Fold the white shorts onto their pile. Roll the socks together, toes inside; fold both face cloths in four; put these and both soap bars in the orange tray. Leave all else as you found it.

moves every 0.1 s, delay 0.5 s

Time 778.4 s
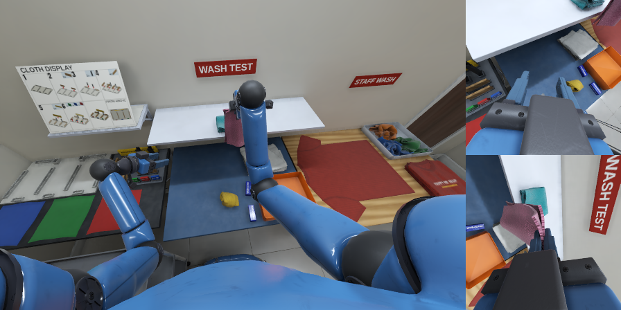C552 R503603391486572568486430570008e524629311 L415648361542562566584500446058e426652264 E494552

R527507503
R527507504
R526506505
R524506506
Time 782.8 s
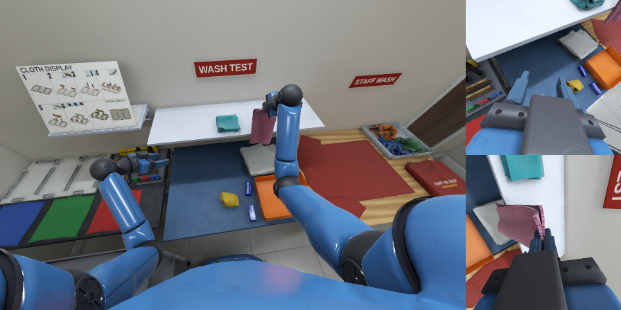C552 R536615409487572568486431571008e546631313 L415648361542562566584500446058e426652264 E494552

R499503515
R498503515
R498503516
R499503516
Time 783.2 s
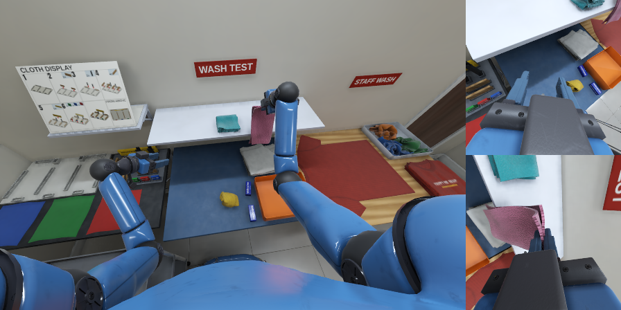C552 R535617416486572568486430571008e546628316 L415648361542562566584500446058e426652264 E494552

R499504516
R498504516
R498503516
R499504515
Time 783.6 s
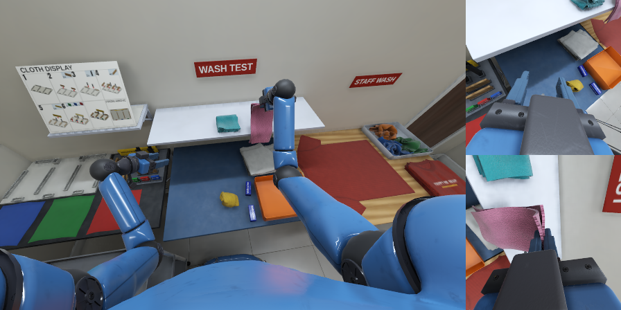C552 R534618424486572568486431571008e545625319 L415648361542562566584500446058e426652264 E494552

R499504515
R499504515
R498504515
R498504513
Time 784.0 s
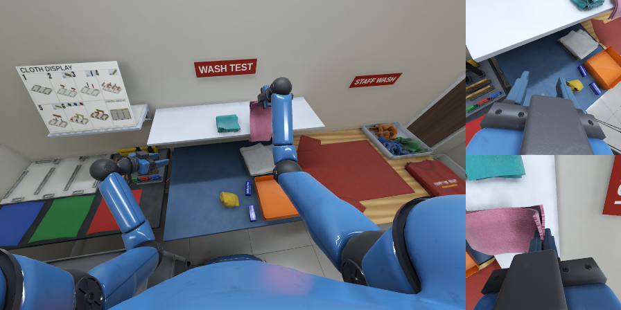C552 R533620431486572568486431571008e545620323 L415648361542562566584500446058e426652264 E494552

R499502510
R500502507
hold
R500500500
